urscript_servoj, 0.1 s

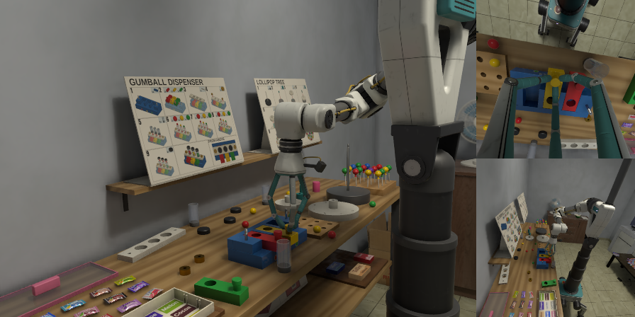R joints 61 28 -101 128 51 -87 25, 346 17 882, 4 2 -100, 20 98 3, 18, tips 0 -16 199, 13 7 199, -13 7 199. Torso joints 496. Base. Camera -308 808 1235, 72 -68 -16, -69 -72 -4
servoj([1.0568, 0.4803, -1.7712, 2.2310, 0.8953, -1.5208, 0.4421])
rq_move(229)
set_thumb([0.000, -0.016, 0.199])
set_index([0.013, 0.007, 0.199])
set_middle([-0.013, 0.007, 0.199])
set_torso([0.496])
set_base([0.000, 0.000, 0.0000])

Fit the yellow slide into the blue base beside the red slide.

servoj([1.0563, 0.4825, -1.7723, 2.2297, 0.8924, -1.5184, 0.4399])
rq_move(226)
set_thumb([0.000, -0.018, 0.199])
set_index([0.014, 0.007, 0.199])
set_middle([-0.014, 0.008, 0.199])
